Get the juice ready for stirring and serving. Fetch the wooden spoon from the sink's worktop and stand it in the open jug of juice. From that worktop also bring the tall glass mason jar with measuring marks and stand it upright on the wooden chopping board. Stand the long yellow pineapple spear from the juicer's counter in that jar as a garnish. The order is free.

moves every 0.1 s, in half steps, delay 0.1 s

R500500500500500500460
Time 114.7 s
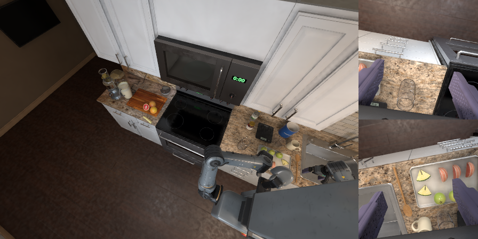C560 R735789294500600500410500544094e712712222 L622773309500600500410500544094e541692304

R502508496502500499460 L503506508502492499500
R504518492503500498460 L508514519502480496500
R509538481508500497500 L515528536503460493500
R516558471512498496460 L525542556504440488500
R519574465514498495473 L528552568504426485500
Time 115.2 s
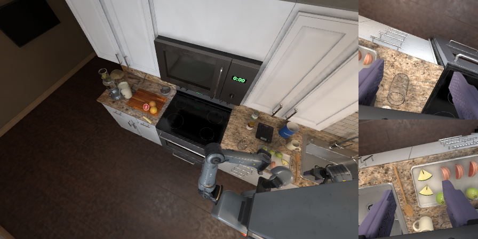C560 R736795291502600504410500544060e715715218 L624777315504600502403503522094e542694308

R520578462514500492500 L530556574503422483500
R521580461514500492500 L531558576502420482500
R521580461515498494500 L531556576499420478500
R523580467517498493500 L533556575498420477500e513542550
R527580476516498491500 L533556575496420476500e513542547
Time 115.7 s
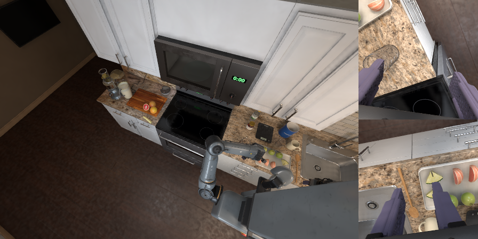C560 R743817280508598518409499542040e725734198 L633793335517598510416519450094e547705324

R533580491514500492500 L531556576493420476500e512548548
R540578508514500492500 L532556577492422474500
R548578515514498492500 L532556577490424473500
R550578519516498491500 L533554575488424469500
R551578520516500491500 L533554575485424469500
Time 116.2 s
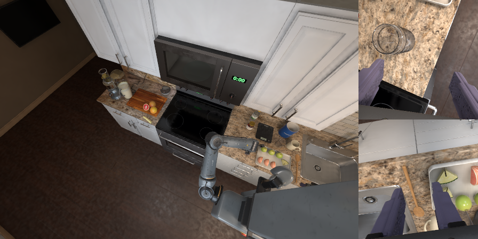C560 R753839281514594532409500541040e729758188 L642809356529594519479525406094e551719337

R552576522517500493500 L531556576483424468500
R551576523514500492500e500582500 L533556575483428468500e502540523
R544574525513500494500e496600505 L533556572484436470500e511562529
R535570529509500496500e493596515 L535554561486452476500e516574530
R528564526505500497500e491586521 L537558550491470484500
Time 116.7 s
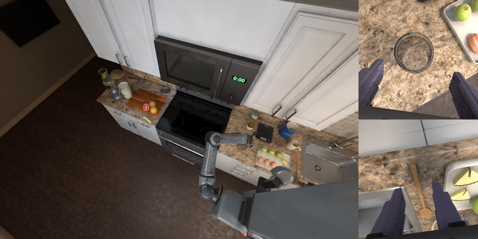C560 R765861287519588544408499540040e729781187 L651824376539588526547505412094e554736347

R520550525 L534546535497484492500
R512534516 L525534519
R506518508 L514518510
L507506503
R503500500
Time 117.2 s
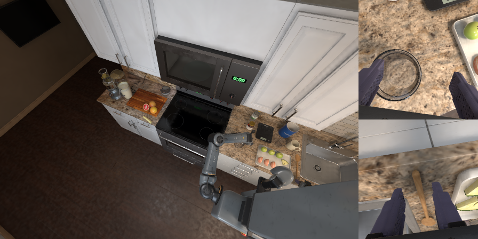C560 R769871292520587546408500540040e728797193 L657834383541587528556500417094e561747350

hold
R500500500
L493500505
L485500513
L470500526
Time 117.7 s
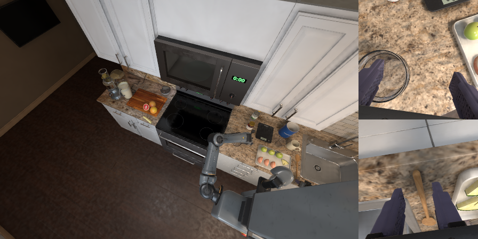C560 R769871292520587546408500540040e727797193 L657834383541587528556500417094e560747350

L457502536
L457502536
L467502526
L482500515
hold
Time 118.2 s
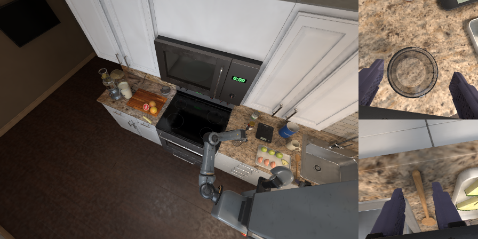C560 R769871292520587546408500540040e728797193 L647834391541587528556500417094e552747352

hold
hold
R501506504 L501506502
R503514508 L501512502
R506522513 L504520502
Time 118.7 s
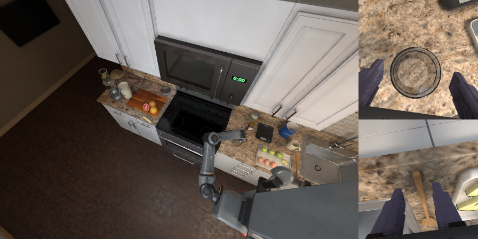C560 R769872293520587546408500540040e727797193 L647835392541587528556500417094e551747352

R509530513 L505526504
R506528513 L503530505
R503524508 L503528505
R502518503 L504522502
R501512502 L503514500
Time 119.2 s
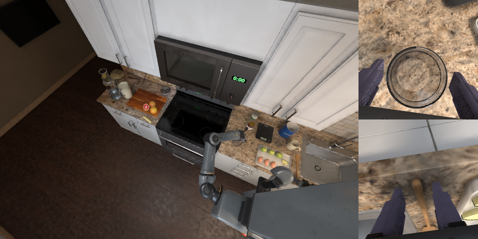C560 R771879296520587546408500540040e726803198 L648842393541587528556500417094e554752353

L501506502
hold
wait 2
R501502502500500500460 L500500500500500500472
R501498502
hold
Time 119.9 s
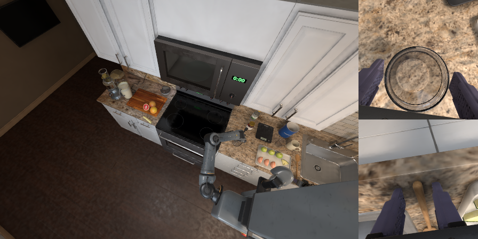C560 R771879296520587545408500540040e726804198 L648844393541587528556500417094e554753353

hold
hold
hold
hold
hold
